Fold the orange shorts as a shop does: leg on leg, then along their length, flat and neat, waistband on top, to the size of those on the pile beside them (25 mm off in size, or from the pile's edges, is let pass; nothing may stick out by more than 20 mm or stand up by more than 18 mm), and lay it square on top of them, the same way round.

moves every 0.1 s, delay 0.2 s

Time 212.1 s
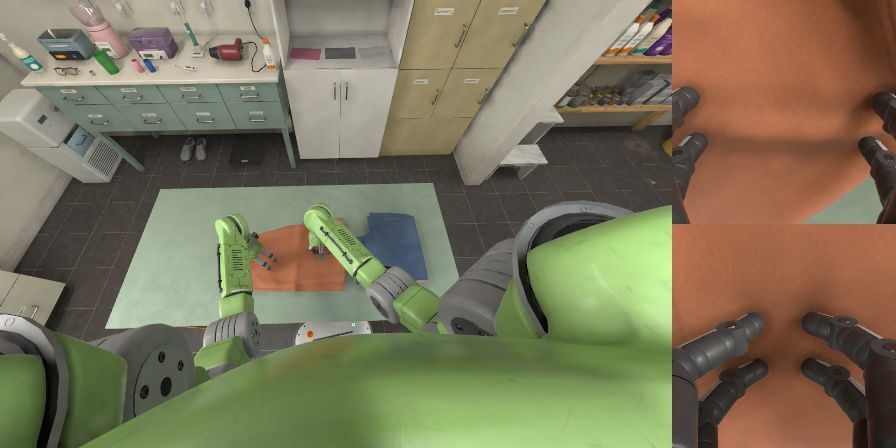C563 R486713331500600499400500498023t519480647i518520647m482520647r482480647e533633272 L422713322500600500413500549115t518566647i518435647m482435647r482566647e444637250 E488563

L486500499
Ri500501500r500499500 L485500499
Rt500499500 L485500499
L485499500
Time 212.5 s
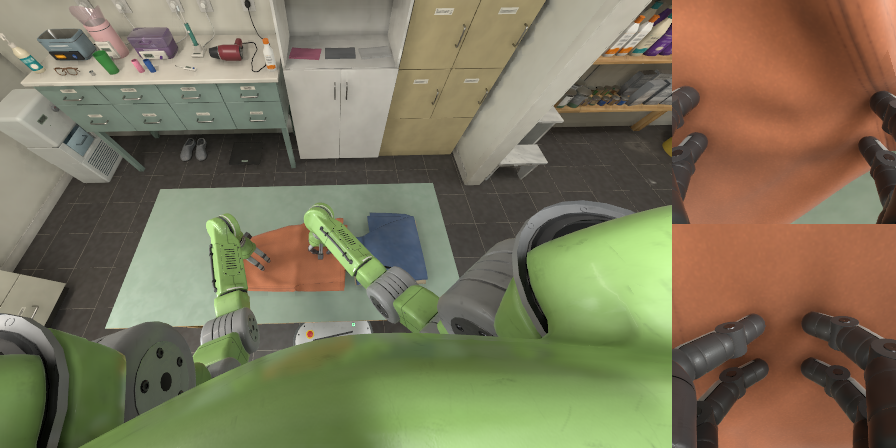C563 R486713331500600499400500498024t518480646i518520647m482520647r482480647e533633272 L416713322500600500413500549115t518566647i518435647m482435647r482566647e443637251 E488563

Ri500501500 L486499500
L486499499
L485499499
L485499499
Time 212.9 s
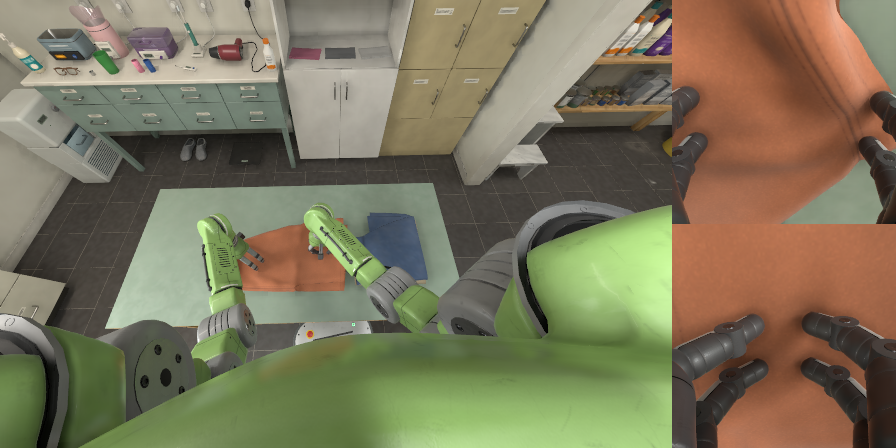C563 R486713331500600499400500498024t518480646i518520647m482520647r482480647e533633272 L409713322500600500413500549115t518566647i518435647m482435647r482566647e441636253 E488563

L486499499
Rt501500501 L486499499
L485499500
L485500499
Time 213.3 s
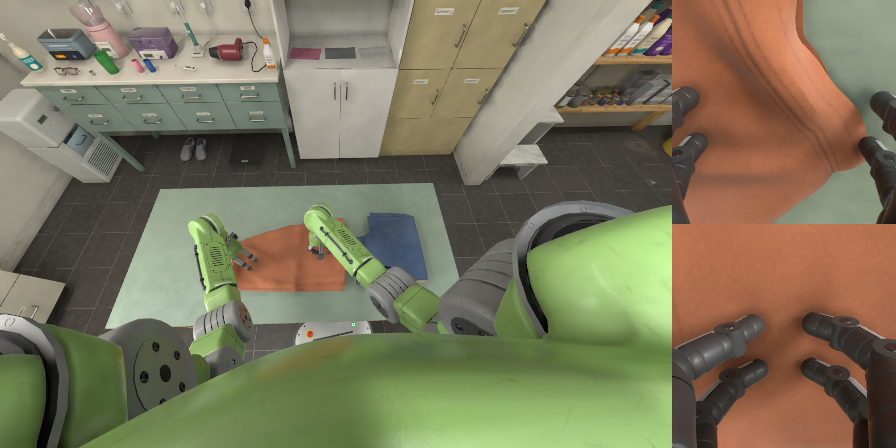C563 R486713331500600499400500498024t518480646i518520646m482520647r482480647e533633272 L402713322500600500413500549115t518566647i518435647m482435647r482566647e438635255 E488563

L489500499
Rm500502500 L495499499
hold
hold
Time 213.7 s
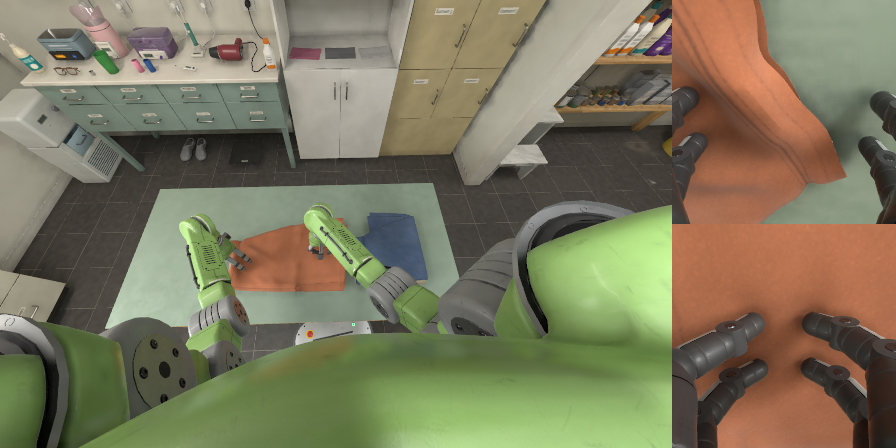C563 R487713331500600499400500498024t519480647i518520646m482520647r482480647e533633272 L397713322500600500413500549115t518566647i518435647m482435647r482566647e436635257 E488563

Rt499500499
hold
Rm500501501 L500499500
L495499499
L489499499
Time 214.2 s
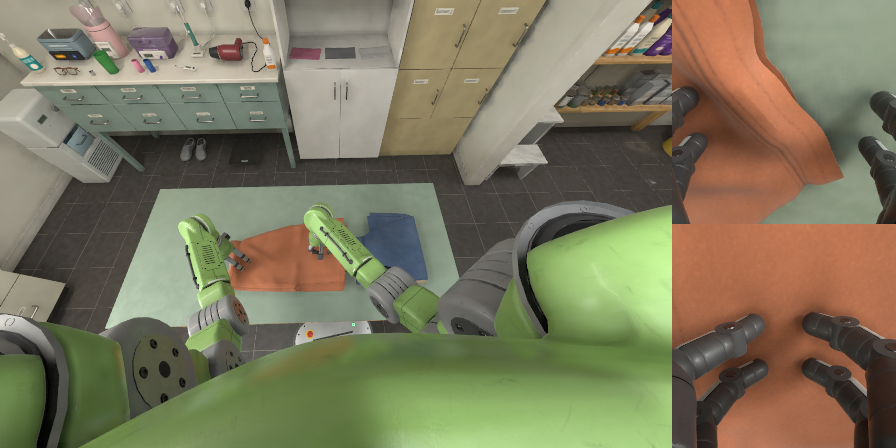C563 R487713331500600499400500498024t518480646i518520646m482520646r482480646e533633272 L397713322500600500413500549115t518566647i518435647m482435647r482566647e436635257 E488563

Rt500500501 L486500499
L485499500
L485499499
L486499499
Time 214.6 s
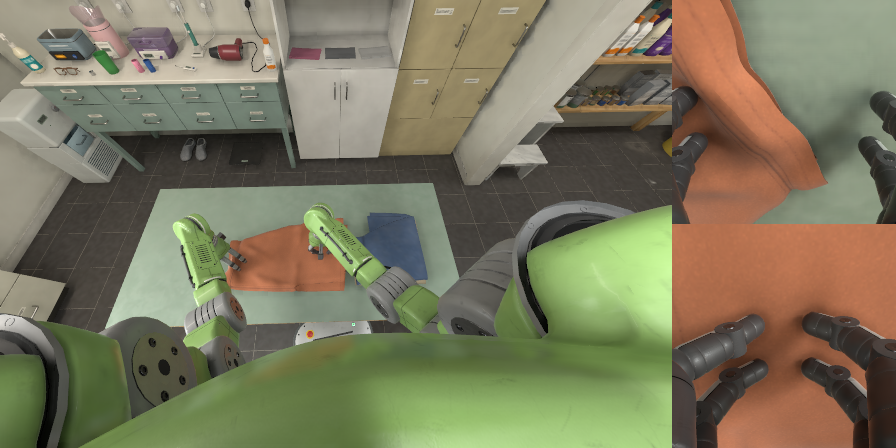C563 R486713331500600499400500498024t518480646i518520646m482520647r482480646e533633272 L392713322500600500413500549116t518566647i518434647m482435647r482566647e434634258 E488563

L486500499i500501500
L486499499
L485499499
L485499499
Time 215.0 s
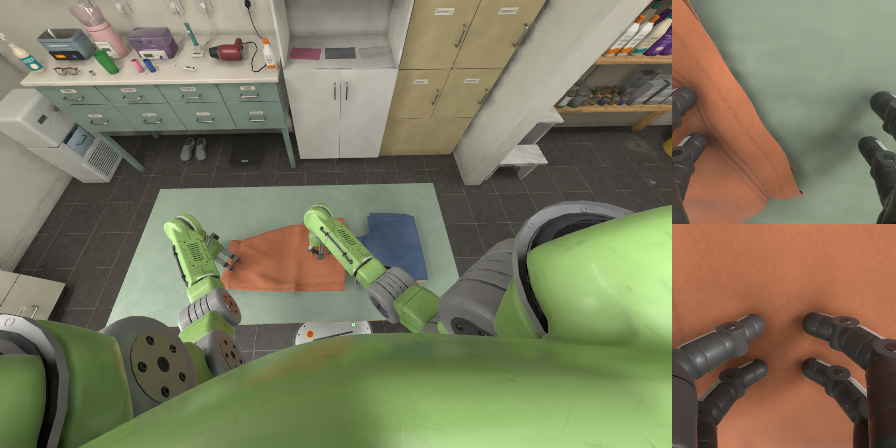C563 R487713331500600499400500498024t518480647i518520646m482520647r482480646e533633272 L386713322500600500413500549116t518566647i518433647m482434647r482566647e431633260 E488563

L486500499
Rt501500500 L486499499
L486499499
L485498500
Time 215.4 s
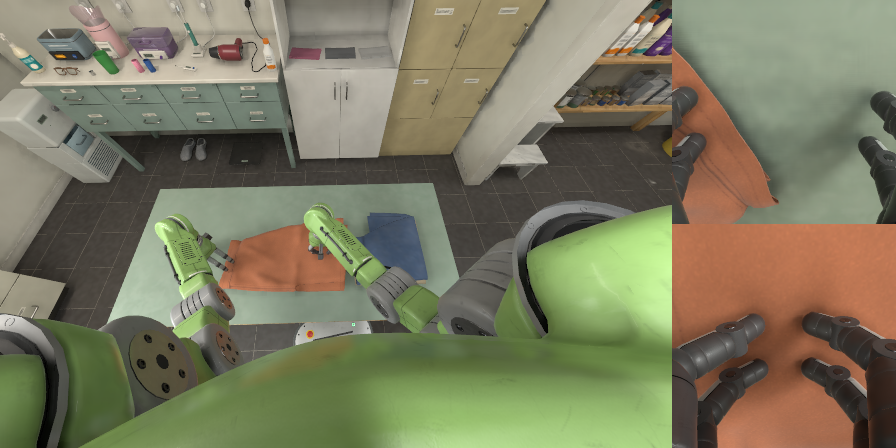C563 R487713331500600499400500498024t518480647i518520646m482520647r482480646e533633272 L380713321500600500413500549116t518566646i518434647m482433647r482566647e428632263 E488563

L487498499
L489496499
L492492498
L494488497
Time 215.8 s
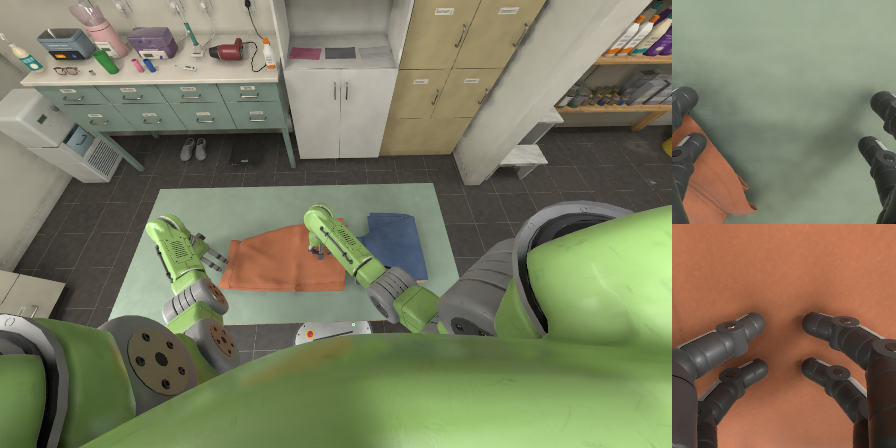C563 R487713331500600499400500498024t519480647i518520646m482520647r482480647e533633272 L374712321500600500413500549116t518566646i518434647m482434647r482566647e424631265 E488563

Rt499500500 L495485497
Rt499500499i500500501m500501500 L495485498
L495485498
L496487498
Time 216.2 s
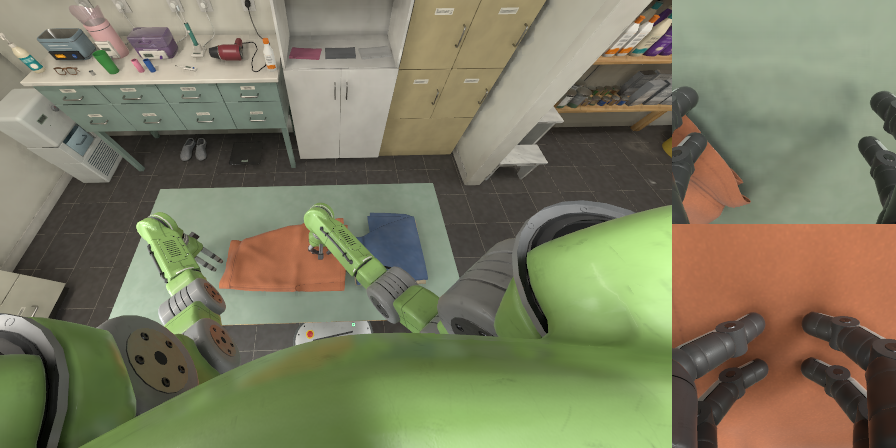C563 R487713331500600499400500498024t519480647i518520646m482520647r482480647e533633272 L371708320500600500413500549116t518566646i518434647m482434647r482566647e423630265 E488563

L498491498
Ri500501500
Rm500501501r500500501
hold
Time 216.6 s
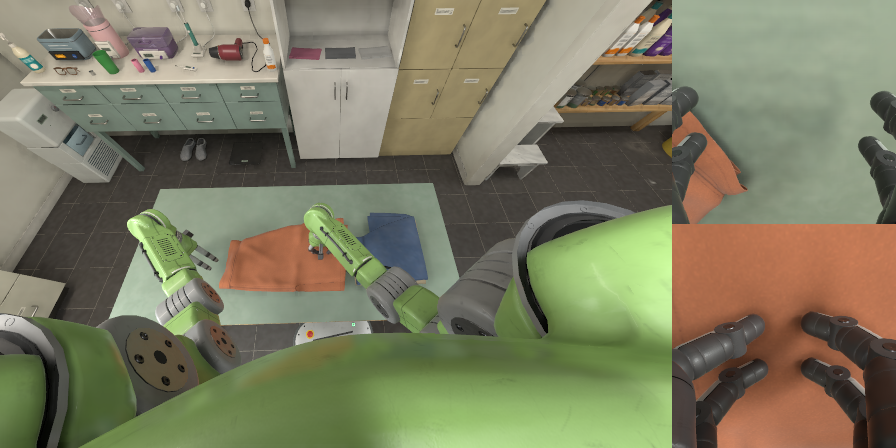C563 R487713331500600499400500498023t518480646i518519647m482520646r482480647e533633272 L369703320500600500413500549116t518566646i518434647m482434647r482566647e422629264 E488563

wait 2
Ri500501500
Rt500500501
Rm500501500
Rr500499500
hold
Ri500501500
L505498498
L511496495
Rt501500500 L516494492
L518493491
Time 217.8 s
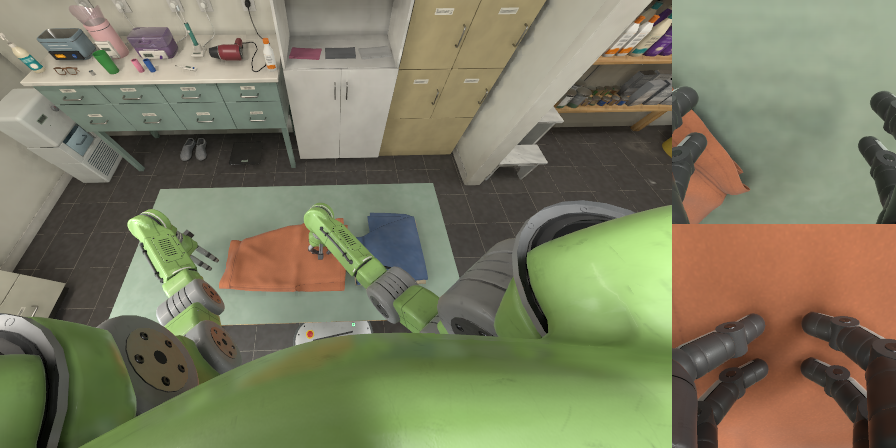C563 R487713331500600499400500498024t518480647i518520646m482520647r482480647e533633272 L371703319500600500413500549116t518566646i518434647m482434647r482566647e423629264 E488563

L519494491
L521495492
Rt500500499r500500499 L523496494
L525498497
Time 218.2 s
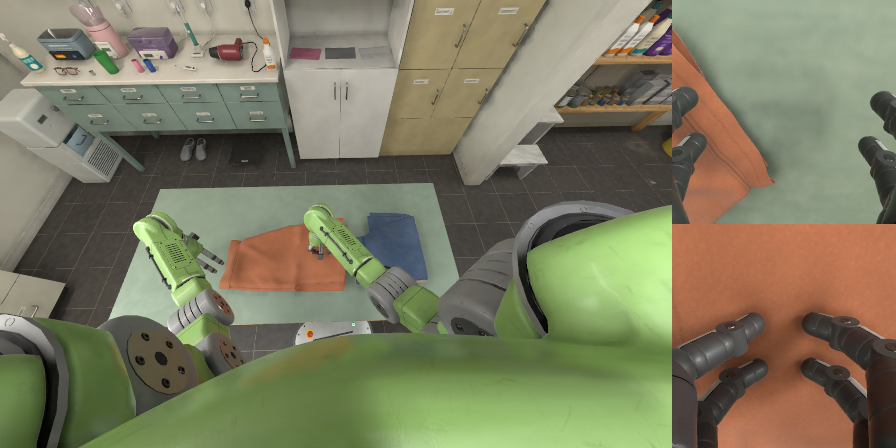C563 R487713331500600499400500498024t519480647i518520646m482520647r482480647e533633272 L378701316499600500413499549116t518566646i518434647m482434647r482566647e428631259 E488563

Ri500501501 L527500499
L528500500
Rr500500501 L529500500
Rt499500501 L530500500
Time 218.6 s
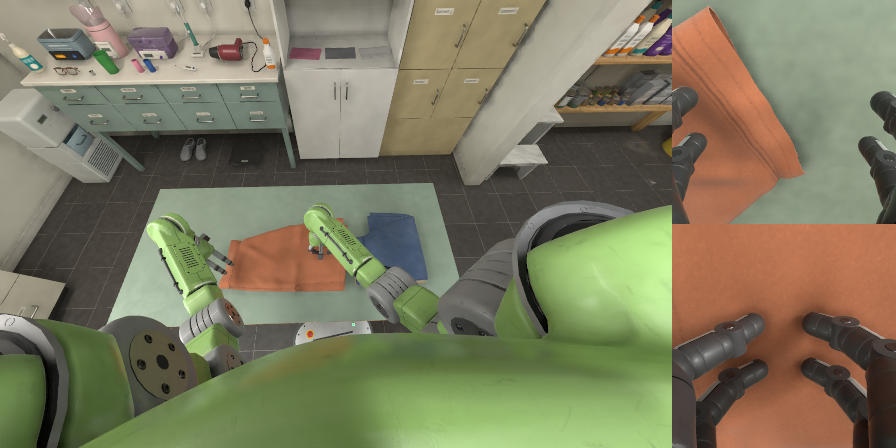C563 R487713331500600499400500498024t519480646i518520647m482520647r482480646e533633272 L389700315499600500413499549116t518566646i518434647m482434647r482566647e436633253 E488563

L530501500
L530501500
Rm500502500 L530501500
L530500500
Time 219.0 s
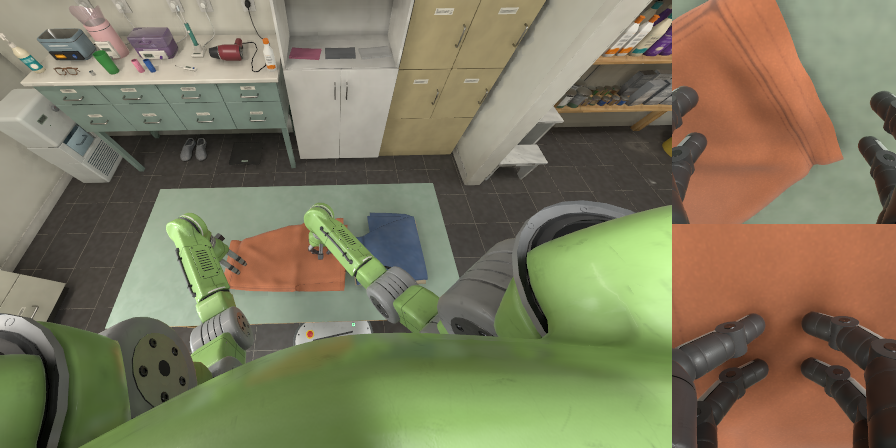C563 R486713331500600499400500498024t518480647i518520647m482520647r482480647e533633272 L401701316499600500413499549116t518566646i518434647m482434647r482566647e441634249 E488563

L529500500
Rt500499500 L529500500
Rm500501501 L528501500
Ri500501500 L528501499
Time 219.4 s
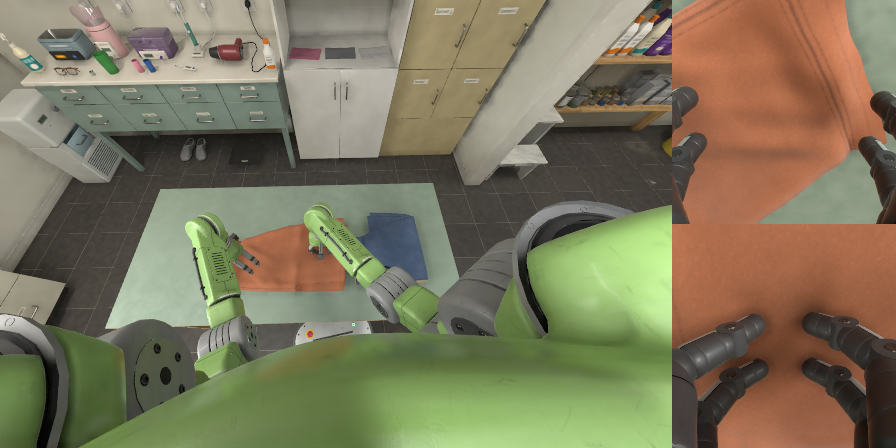C563 R486713331500600499400500498024t518480647i518520647m482521646r482480647e533633272 L413701316499600500413499549116t518566646i518434647m482434647r482566647e445635245 E488563

Rr500499501 L524504500
L518512500
L511518500
Rr500499500 L507520499
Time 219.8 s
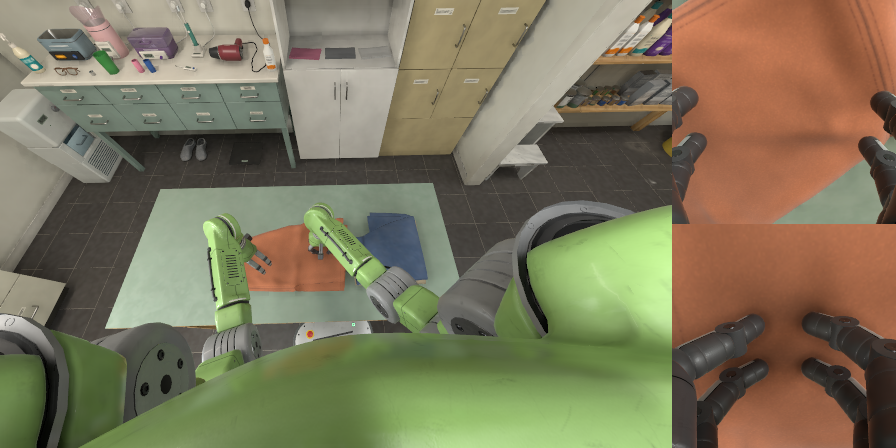C563 R486713331500600499400500498024t518480647i518520647m482520647r482480647e533633272 L422703316499600500413499549116t518566646i518434647m482434647r482566647e446636243 E488563

Rt501500500m500501500 L504519499
L501517500
L499513500
L499506499
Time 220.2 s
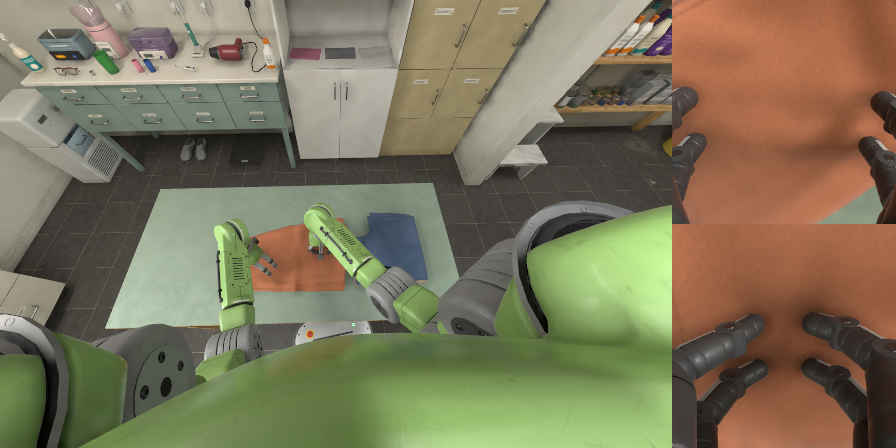C563 R486713331500600499400500498024t519480647i518520647m482520647r482480647e533633272 L424711316500600500413500549116t518566646i518434647m482434647r482566647e447637243 E488563

Rm500500501
hold
hold
Rt499500500i500501500 L495500499
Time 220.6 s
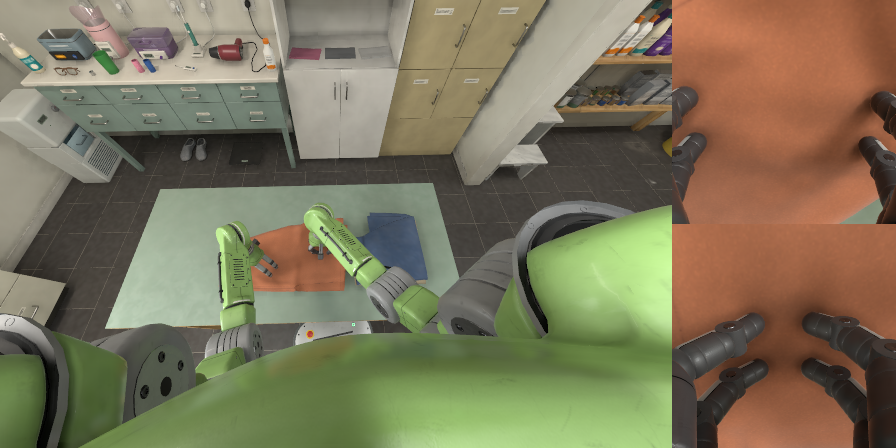C563 R486713331500600499400500498024t519480647i518520647m482520647r482480647e533633272 L424713316500600500413500549116t518566647i518434647m482434647r482566647e446638243 E488563

Rm500501500 L489500499
L485500499
L485500499
Rr500499500 L485500499
L485500499
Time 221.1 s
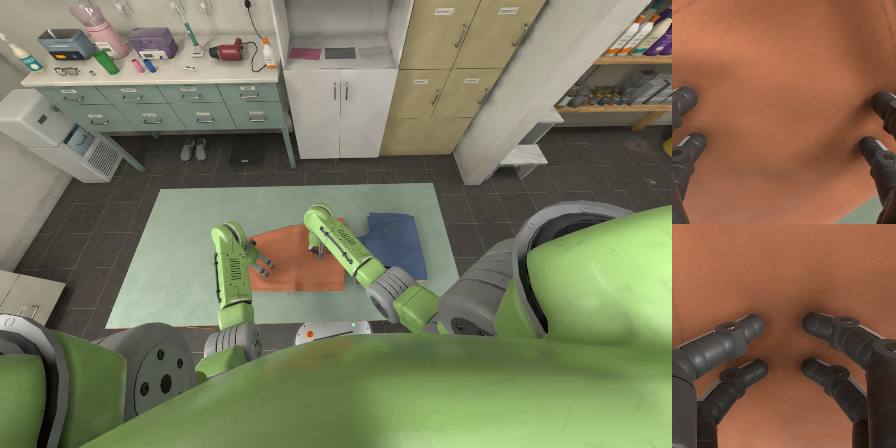C563 R486713331500600499400500498024t518480647i518520646m482520647r482480647e533633272 L420713316500600500413500549115t518566647i518434647m482434647r482566647e446638244 E488563

L485500499
L485500499
L485500499t500502500r500501500
L485500499
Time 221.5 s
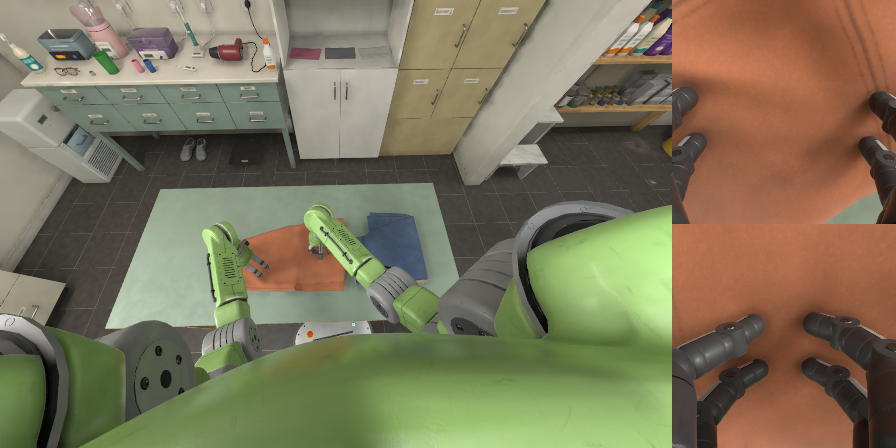C563 R486713331500600499400500498024t518480647i518521646m482520647r482480646e532633272 L414713316500600500413500549115t518565647i518434647m482434647r482565647e444638246 E488563

Rt501499500r500499501 L485500499
Ri500500501 L485500499
L485500499
L485500499t500499500r500502499
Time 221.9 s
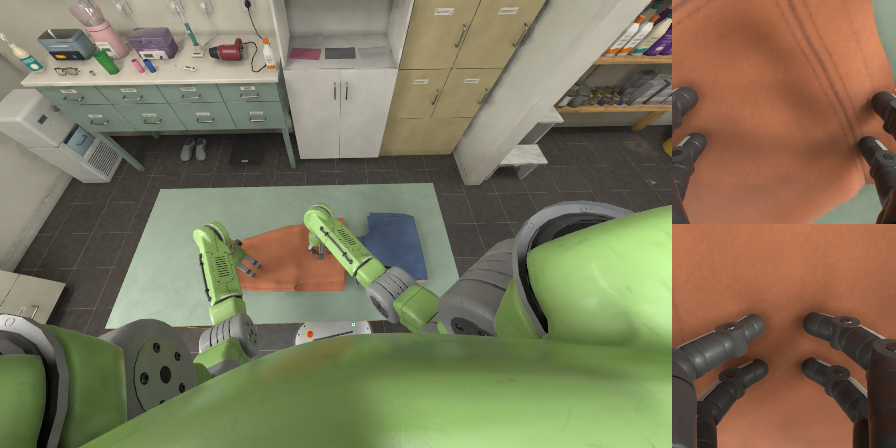C563 R486713331500600499400500498024t518480646i518521646m482520647r482480646e533633272 L408713316500600500413500549116t518567647i518434647m482434647r482565647e443637248 E488563

Rm500501500 L485500499
Ri500500499 L486500499
Rt499500501 L486499500r500499500
L486499499
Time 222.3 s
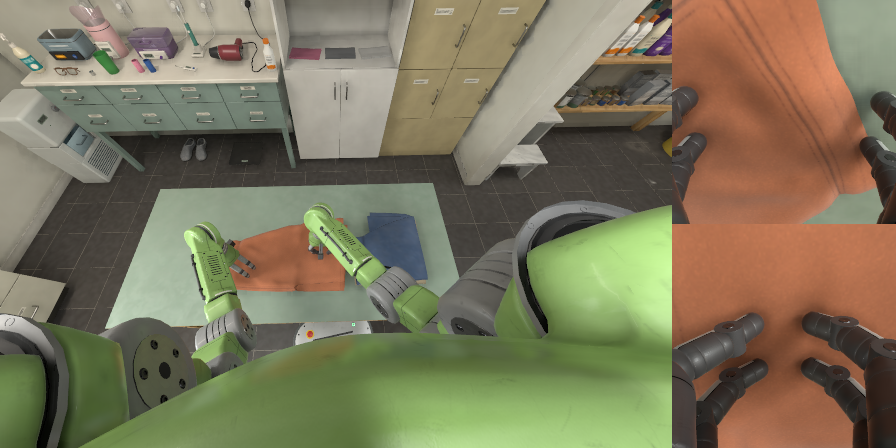C563 R486713331500600499400500498024t519480646i518520647m482520647r482480647e533633272 L402713315500600500413500549116t518566647i518434647m482434647r482567646e440637250 E488563

L486499499
Rr500499500 L486499499
Ri500500501 L486499499
L485499499
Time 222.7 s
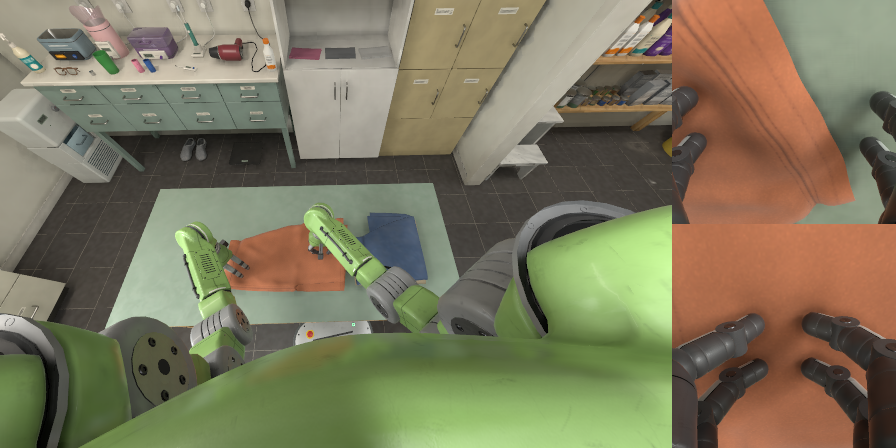C563 R486713331500600499400500498024t518480647i518520646m482520646r482480647e533633272 L396713315500600500413500549115t518566647i518434647m482434647r482566646e438636252 E488563

Rt500500499 L486500500
L486500500
L486500499
L485499499
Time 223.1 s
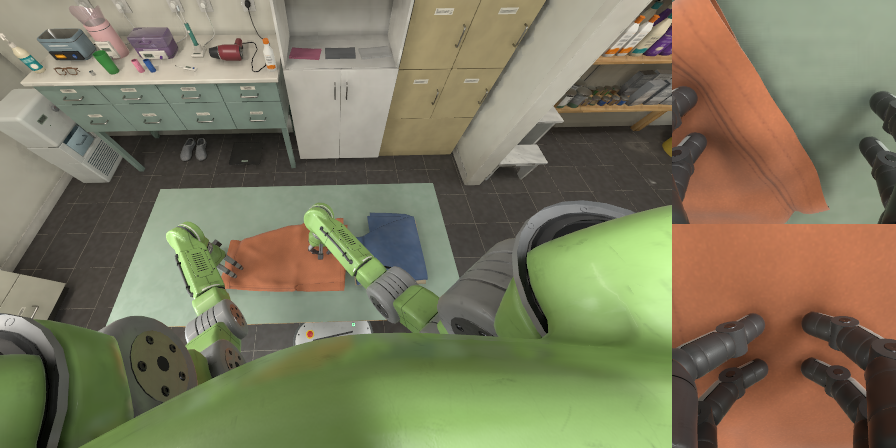C563 R486713331500600499400500498024t518480647i518520647m482520646r482480647e533633272 L390713315500600500413500549116t518566647i518433646m482434647r482566646e435636255 E488563

L485499499
L485499499i500503501
L486500499
L486500499i500503501m500502500
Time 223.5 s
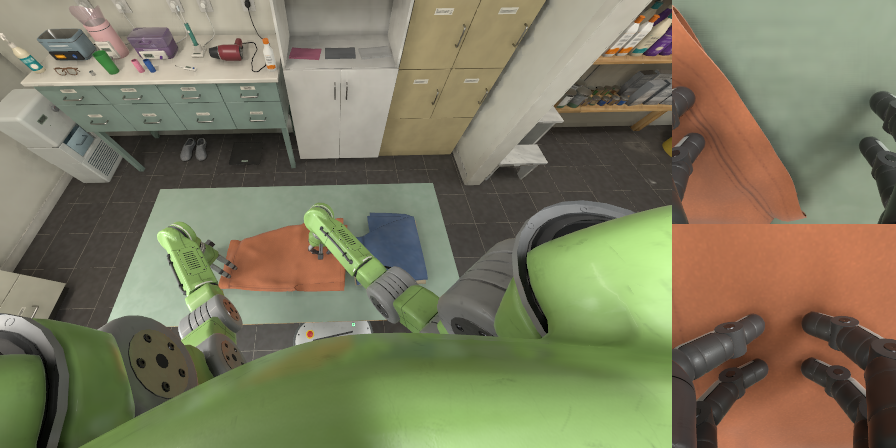C563 R486713331500600499400500498024t518480646i518520647m482520646r482480647e533633272 L383713315500600500413500549117t518566647i518432646m482433646r482566646e430634258 E488563

L485500499i500503501m500503501
L485499499500500501500
L487498499i500501500m500504501
Rt501500501 L489496500i500499500
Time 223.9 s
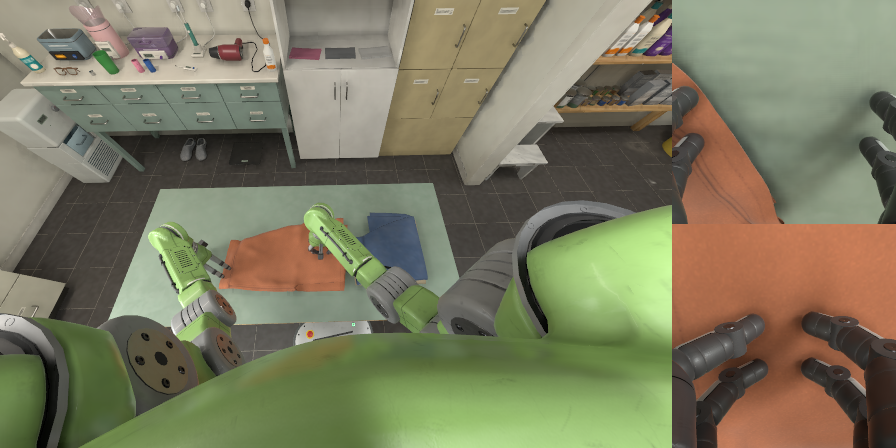C563 R486713331500600499400500498024t518480646i518520647m482520646r482480647e533633272 L376713315500600500413500549115t518566647i518435647m482432646r482566646e427633260 E488563

Ri500501500 L492492499m500501500
L494487499m500499500
Rt500501500 L496485499e497493501
Ri500501500e500503500 L495484500
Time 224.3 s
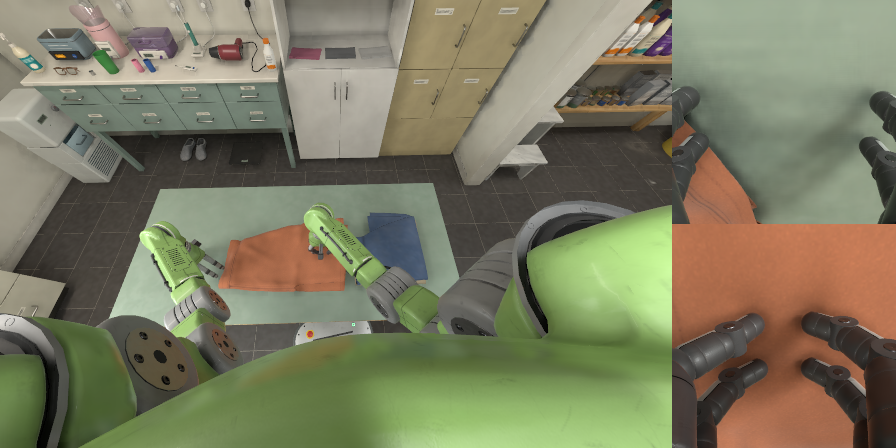C563 R487713331500600499400500498024t519480647i518520647m482520646r482480647e533633272 L372711315500600500413500549115t518566647i518434647m482436647r482566646e425632261 E488563

Rr500500501 L495485500
L496487499
L498490500
hold
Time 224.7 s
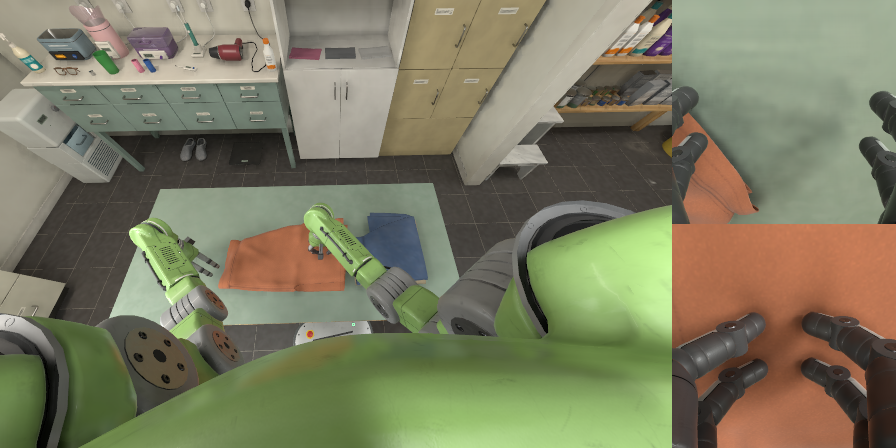C563 R487713331500600499400500498024t519480647i518520646m482520646r482480647e533633272 L370705315499600500413500549115t518566647i518434647m482434647r482566646e424630261 E488563

hold
hold
R501497499r500499500 L509497498500498500500t500494500i500504500m500505500r500493501
R501493500t499500499 L517495498500497500500t500489500i500510500m500511500r500488501
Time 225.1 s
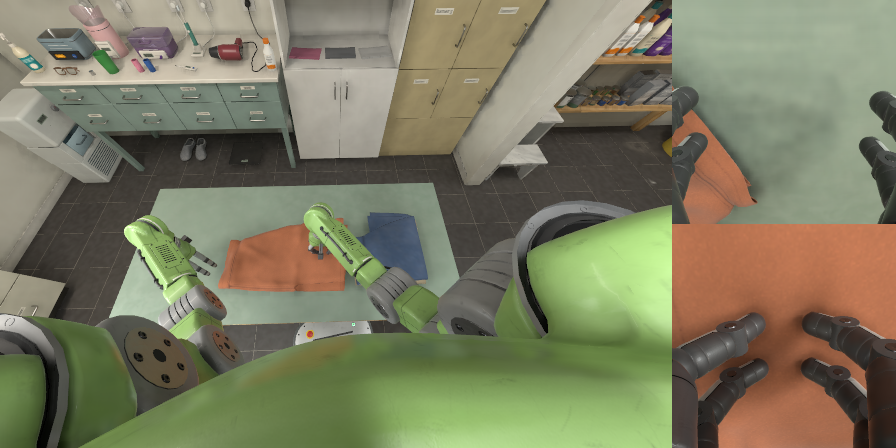C563 R487713331500600499400500498024t519480647i518520646m482520646r482480647e533633272 L369704315500600500413500549115t518566647i518434647m482434647r482566646e424630261 E488563

R502490500 L523494497500496500500t500489500i500511500m500511500r500487501
R502488500m500499500r500500499 L525493497500496500500t500492500i500510500m500511500r500489500
R502487500m500499500 L526493497500495500500t500495500i500511500m500510500r500491500e515501491
R501487501i500499500e500499501 L527493497500494500500t500496500i500504500m500504500r500497500e515500490
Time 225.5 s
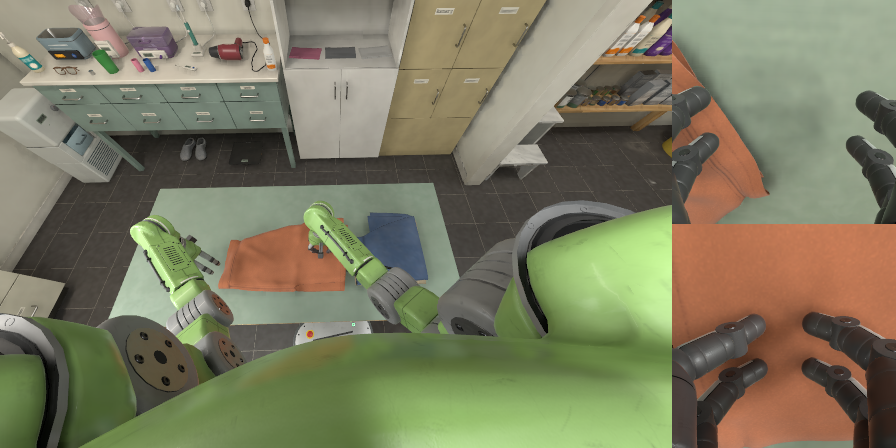C563 R487710331500600499400500498024t518480646i518520647m482521647r482479647e533633272 L376702314500600500411500545095t518555647i518444647m482445647r482554647e428631258 E488563

R501486501e500499501 L528493498500494500500t500495500i500504500m500504500r500497500
R502488502 L530494497500494499500t500502500i500504500m500505500r500496500
R504491506499500500500 L531493497500494499500t500492500i500520498m500521498r500480498
R506496511498500500500 L533495496500495500500t500499500i500502500m500501500r500499500
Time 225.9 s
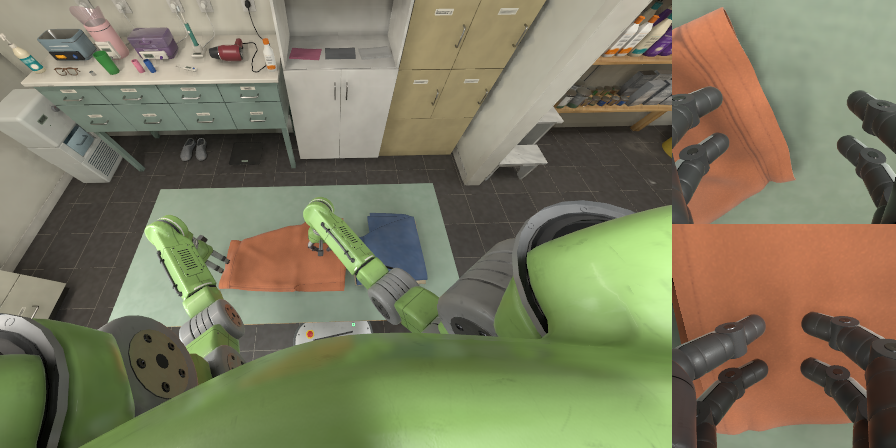C563 R487705332500600499400500498023t518480646i518520647m482520647r482480646e534633271 L388700313499600500407499536082t518550647i518451647m482452647r482548647e436633252 E488563

R506498514497500500500 L534497496500495500500t500492500i500507500m500506500r500494500
R506499515497500500500 L535500496500495499500t500501499i500491500m500490500r500509500
R507499514497500500500 L535501496500495499500t500501500
R507499514497500500500 L535501496500495499500
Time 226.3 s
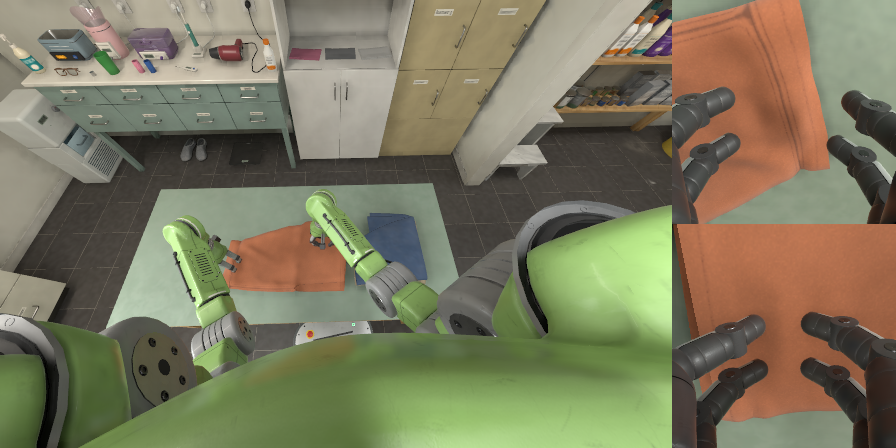C563 R489704337500600496400500498023t518480646i518520647m482520647r482480646e532632275 L400699312499600500405499530069t518545647i518459647m482460647r482541647e441634248 E488563

R507499514497500500500 L535501496500495500500t500501500m500497500r500503500
R507499514497500500500 L536501495500495500500
R507499514497500500500 L536501495500495499500
R507499514497500500500 L535501496500495499500
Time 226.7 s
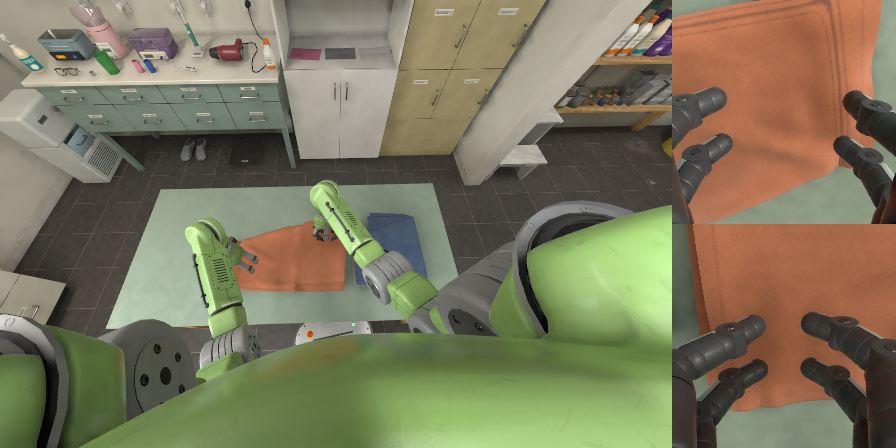C563 R491704343500600491400500498023t518480646i518520647m482520647r482480646e530630281 L414699311499600500403499523077t518547647i518453646m482454646r482546647e446635241 E488563

R506498514498500500500 L534501496500495499500
R506499514498500500500 L533501496500496499500
R506499513497500500500 L532501496500496499500
R506499512497500500500 L531502496500496499500
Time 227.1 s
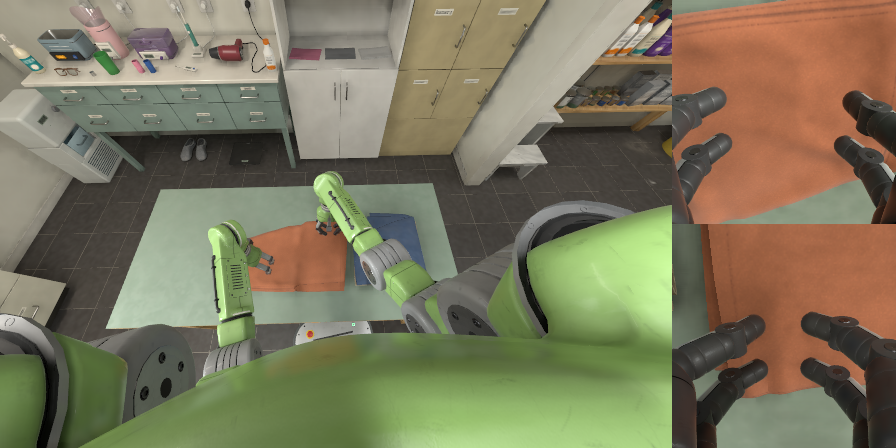C563 R494704349500599487400499498023t518480646i518520647m482520647r482480646e528627290 L430700309499600499401499515078t518547646i518453646m482453646r482547647e449636234 E488563

R506499512498500500500 L530501496500496499500
R506499511498500500500 L528501496500496500500
R505498511498500500500 L527501496500496500500
R505498509498500500500 L525501497501496499500
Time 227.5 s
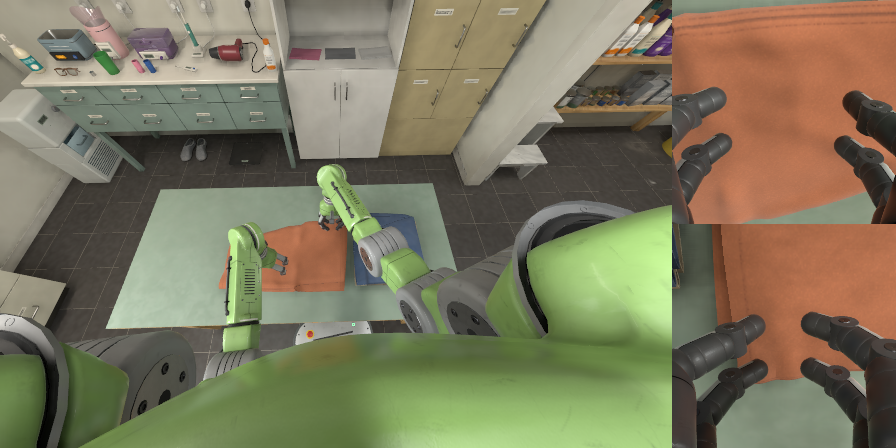C563 R496704354500599483400499498023t518480646i518520647m482520647r482480646e527625295 L441700308499600499401499510078t518547646i518453646m482453646r482547647e449636232 E488563

R505498509 L523500497501497499500
R504499508499500499500 L520500497500497499500
R502499505 L513500498
R501499501499500500500
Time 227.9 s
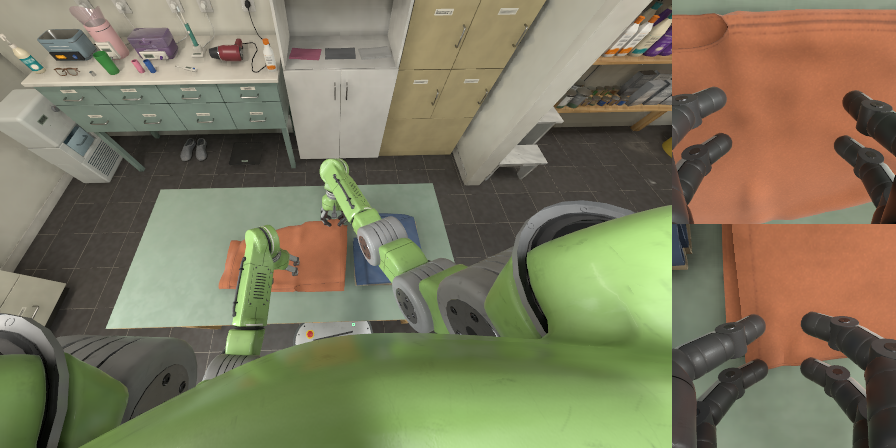C563 R498704358500598480400499499023t518480646i518520647m482520647r482480646e527623301 L451701307499600500400499505078t518547646i518453646m482453646r482547647e448637230 E488563

hold
hold
hold
hold
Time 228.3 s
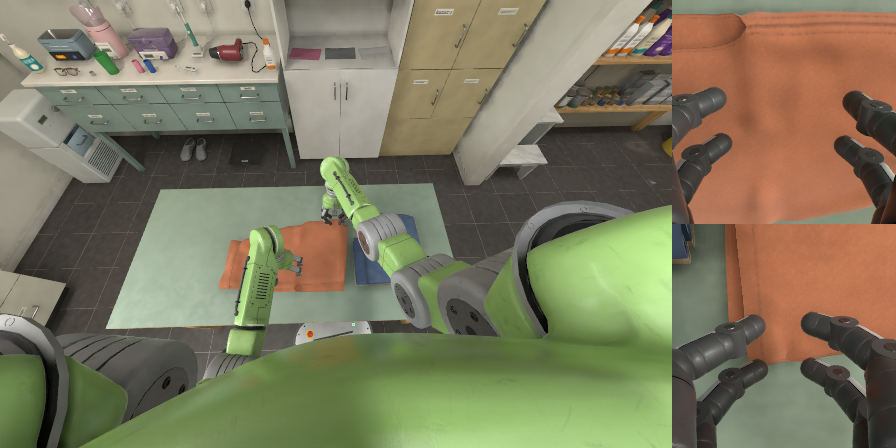C563 R498704359500598479400500498023t518480646i518520647m482520647r482480646e526621303 L453701307500600499400500504078t518547646i518453646m482453646r482547647e448637230 E488563

hold
R501499500
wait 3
R500502499 L500502498
R500504499 L500505496
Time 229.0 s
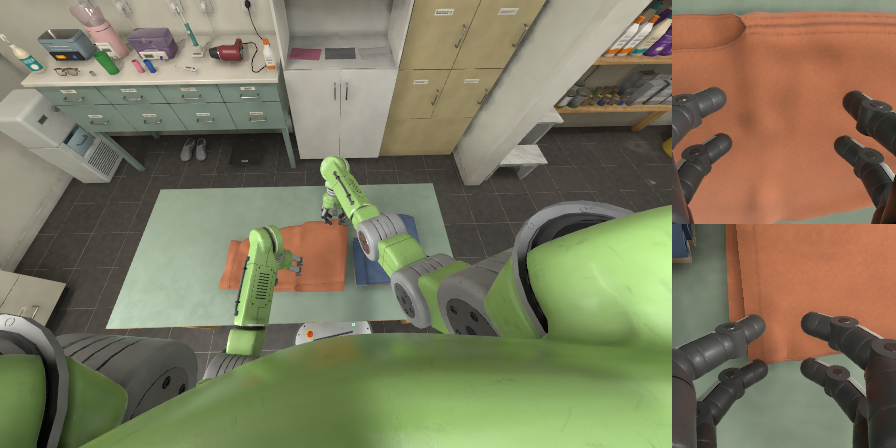C563 R499704359500598479400500498023t518480646i518520647m482520647r482480646e526621303 L453701307500600499400500504078t518547646i518453646m482453646r482547647e448637230 E488563

R500506498 L500508495
R500507498 L500508496
R500507499 L500509496500499500500
R499507499 L500510495
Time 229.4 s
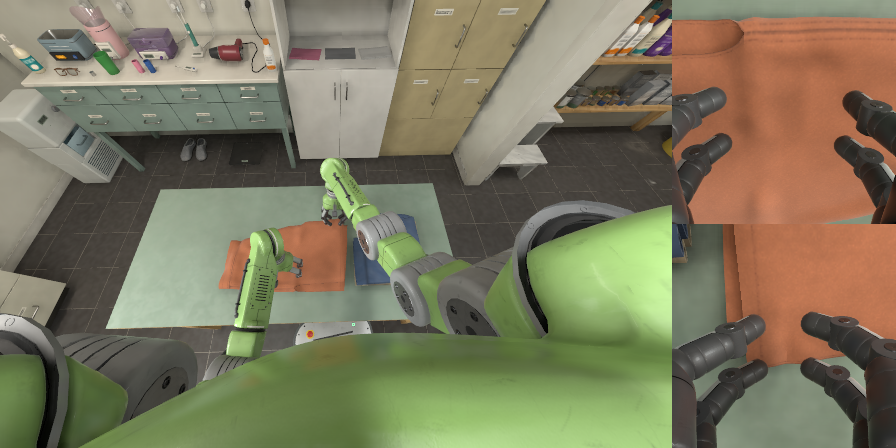C563 R498706359500598479400500498023t518480646i518520647m482520647r482480646e526622304 L453704305500600499400500504078t518547646i518453646m482453646r482547647e448637229 E488563

R499508498 L500511494
R499508498 L500510495
R500508499 L500510495
R500508499 L500510496501499500500
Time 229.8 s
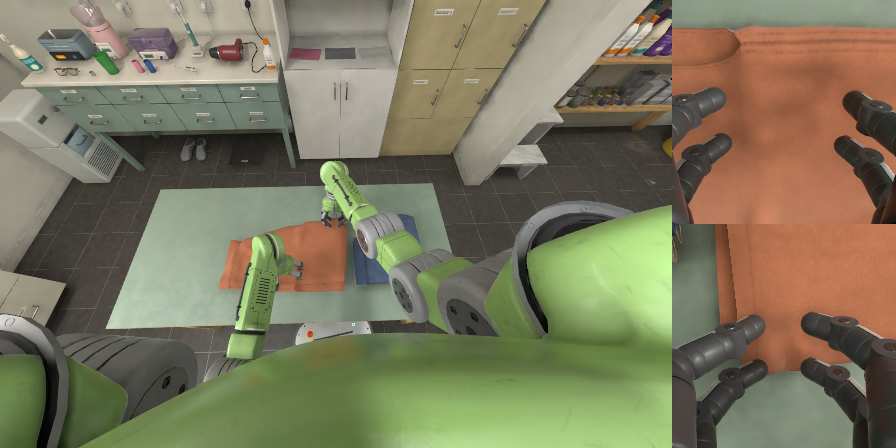C563 R498709359500598479400500498023t518480646i518520647m482520647r482480646e526622304 L453708304500600499400500503078t518547646i518453646m482453646r482547647e448638228 E488563

R501507499 L500510498
R501506500 L501509499
R501506499 L500508499
R500505499 L500507499
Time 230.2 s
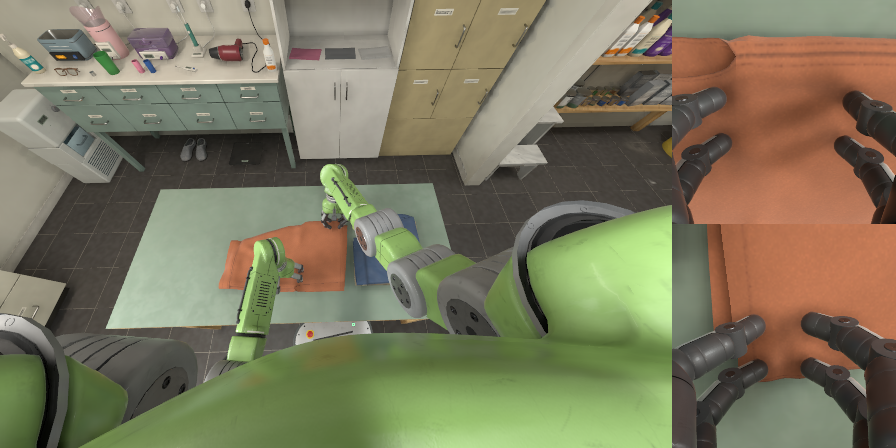C563 R498713359500598479400500498023t518480646i518520647m482520647r482480646e525621306 L453713303500600500400500502078t518547646i518453646m482453646r482547647e448639227 E488563

R500503499
Rm500501500 L501502499
Rt501500501r500500501
hold
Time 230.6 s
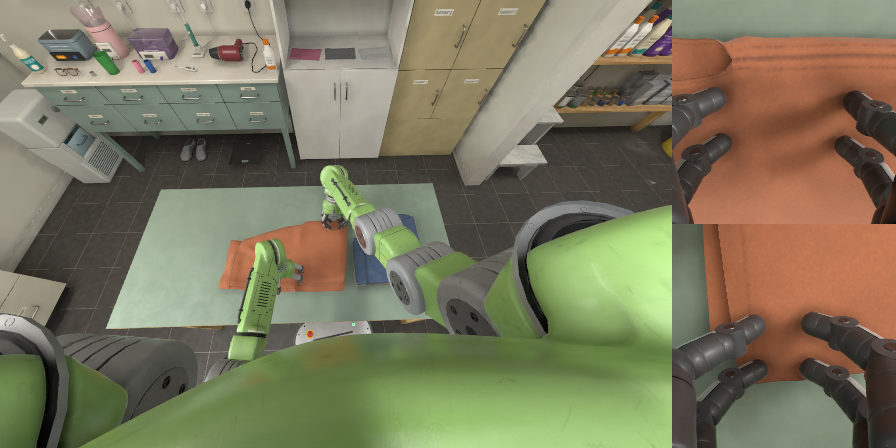C563 R498714359500598479400500498023t518480646i518520647m482519646r482480646e525621307 L453714303500600500400500502078t518547646i518453646m482453646r482547647e448639227 E488563

R501502498500500500500m500502501 L500501499
R502502498
R504502497r500500501 Lm500499500
R505502497r500500501 Li500499501
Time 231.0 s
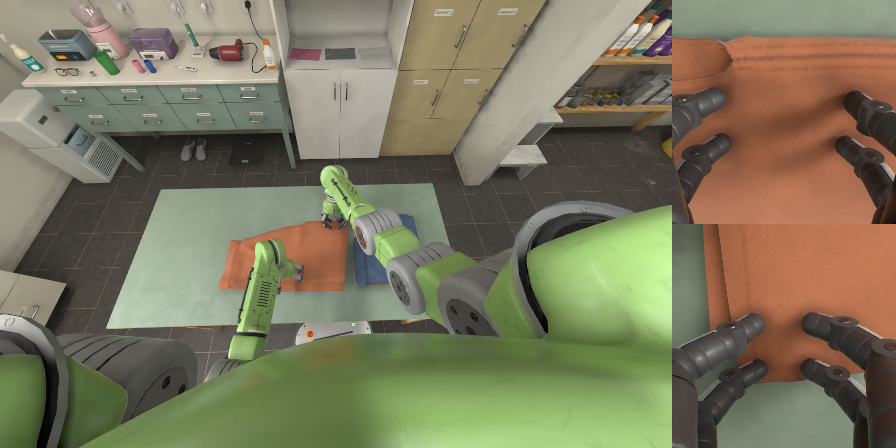C563 R498714360500598480400500498023t519480647i518520647m482519646r482480646e525621307 L453714303500600500400500502078t518547646i518453646m482453646r482547647e448639227 E488563

R506502496m500501501 Lm500499501
R507502496m500500501r500498501
R508502496
R508502496r500497501
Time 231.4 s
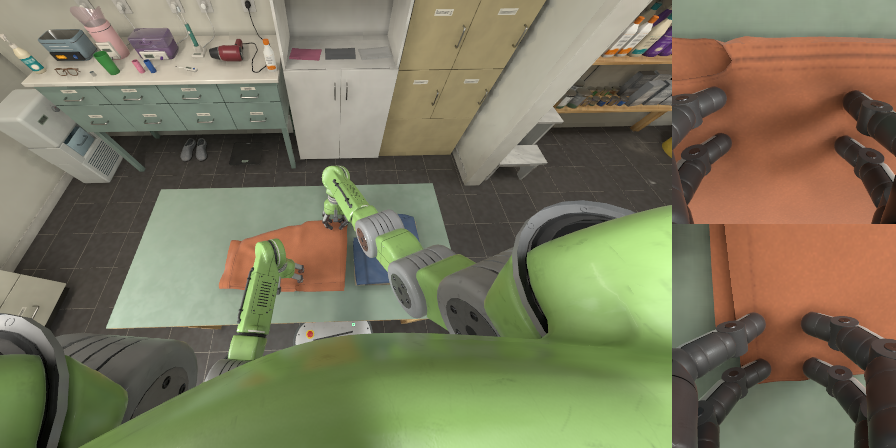C563 R499714359500598480400499498023t519480647i518520647m482522647r482482647e526622306 L453714303500600500400500502078t518547646i518453647m482453647r482547647e448639227 E488563

R507502496m500498500 Lm500499500
R506502496r500497500 Lr500501500
Rm500497500r500497501 Lt500500501i500499500
Rr500496501
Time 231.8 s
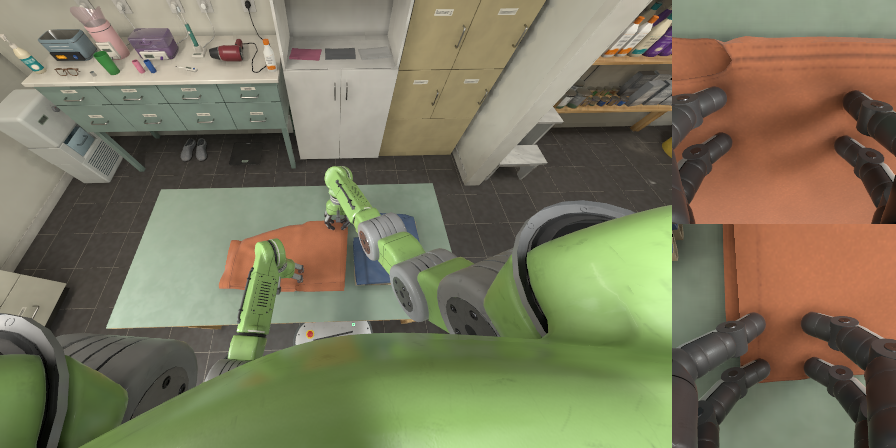C563 R502714359499598480400499498023t519480647i518520647m482522647r482481647e527624304 L453714303500600500400500502078t518547646i518453647m482453647r482547647e448639227 E488563

Rm500496500
Rr500497500 Li500499499
R502500498t500497500i500504500m500499500r500494500
R501494497t500491500i500509500m500507500r500487500 Lt500500499m500499499
R500487497500500499500t500486499i500514500m500515499r500480499
R498482498501500500500t500483499i500517500m500520499r500481499
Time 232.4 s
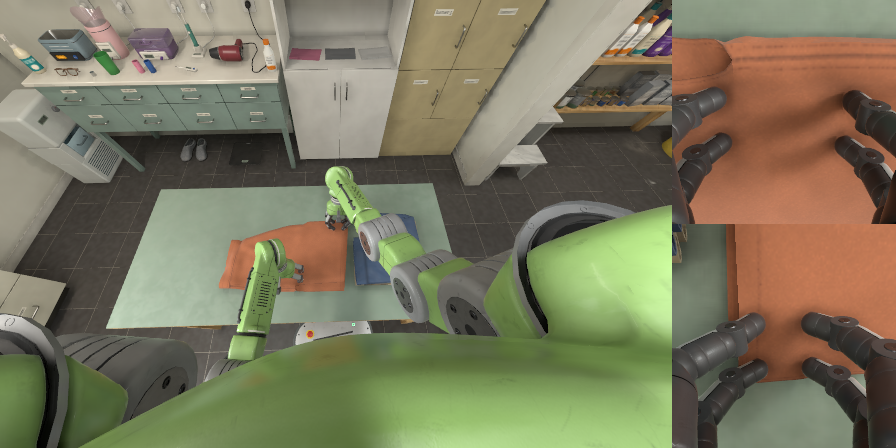C563 R502714358500598480400499498026t519479647i518521647m482521647r482478647e528624303 L453714303500600500400500502078t518547647i518453646m482453647r482547647e448639227 E488563

R496480498501500500500t500482500i500519500m500520500r500484500
R493483497501500500500t500486500i500515500m500514500r500490500
R488486496502500500500m500508500
R482493494502500500500
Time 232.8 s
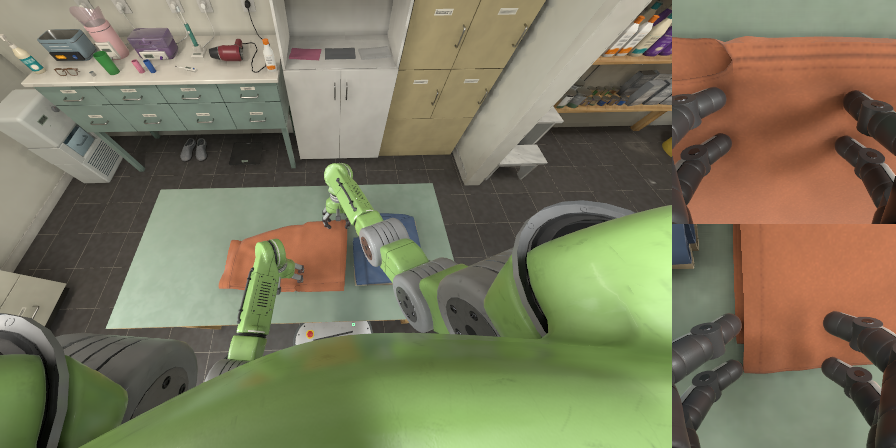C563 R501708357500598481400500498060t519461646i518537647m482539647r482458646e528624300 L453714303500600500400500502078t518547646i518453646m482453646r482547646e448639227 E488563

R477497493502501500500 Li500499501m500499501
R475498493503501500500 Lt501500500
R474498492503501500500
R473499492503500500500
